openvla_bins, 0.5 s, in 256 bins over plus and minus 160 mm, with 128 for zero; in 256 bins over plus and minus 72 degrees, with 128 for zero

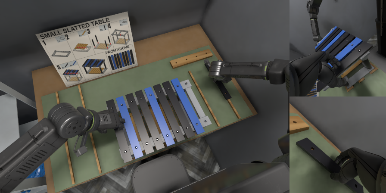R 406 -92 918, -2 38 92, 93 -33 15, 25, tips 13 20 104, 20 57 105, 5 57 105, -8 34 51, -17 33 46. L -116 115 589, -10 41 90, -93 28 -23, 36, tips 13 -15 105, 20 -64 105, 5 -63 105, -9 -34 53, -18 -33 49. Base. Camera 847, 2 -38 -92

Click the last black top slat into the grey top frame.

128 128 128 128 128 128 31 128 128 128 128 128 128 128 128 128 128 128 126 128 128 126 128 133 139 128 128 128 115 128 128 128 128 128 128 128 128 128 128 129 130 128 128 129 128 128 128
